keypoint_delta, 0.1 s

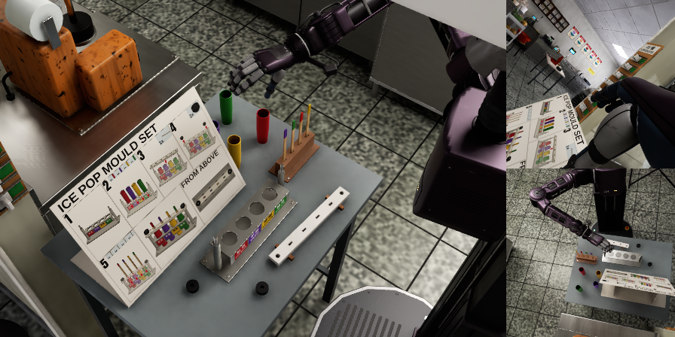R 5 841 839, -53 81 -25, -67 -59 -45, 81, tips 13 -10 103, 18 89 104, 3 90 105, -11 90 102, -24 88 86. Base. Camera 1220, 0 80 60, 100 -1 0

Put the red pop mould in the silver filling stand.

R519567561581487414527537508t500500500i500500500r500500500 B500500500
